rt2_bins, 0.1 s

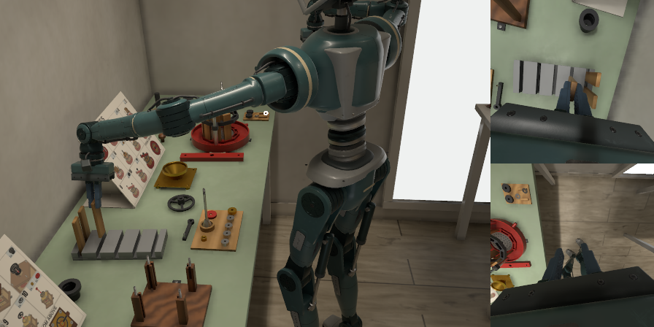R 421 -378 330, 0 -1 -100, -59 -81 1, 34. L 362 689 175, -19 25 -95, 77 63 1, 9. Base. Camera -795 1156 973, 63 -59 -51, -69 -72 -4

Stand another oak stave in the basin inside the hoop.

0 128 128 128 128 128 128 176 136 112 133 128 128 106 255 128 128 128
